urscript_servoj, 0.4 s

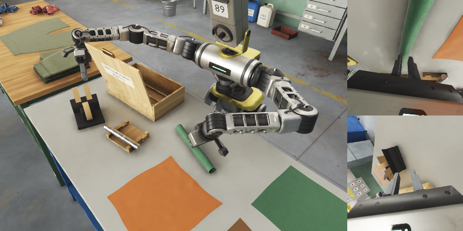R joints 114 65 -116 41 -37 87 10, 515 -506 112, 40 58 -71, -40 -59 -70, 29. L joints 103 46 -98 91 -55 80 -68, 452 142 54, -16 -44 -88, 94 -35 0, 16. Torso joints 228. Base. Camera 1009 524 780, -56 -51 -66, -67 74 0
servoj([1.9952, 1.1378, -2.0226, 0.7234, -0.6382, 1.5254, 0.1691]) # right
rq_move(187) # right
servoj([1.8017, 0.7956, -1.7149, 1.5856, -0.9626, 1.3977, -1.1823]) # left
rq_move(219) # left
set_torso([0.228])
set_base([0.000, 0.000, 0.0000])

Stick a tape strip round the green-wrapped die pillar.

servoj([1.9966, 1.1358, -2.0226, 0.7205, -0.6387, 1.5277, 0.1699]) # right
servoj([1.7887, 0.9269, -1.7436, 1.6228, -0.9451, 1.4020, -1.2888]) # left
set_torso([0.227])
set_base([0.000, 0.000, 0.0001])
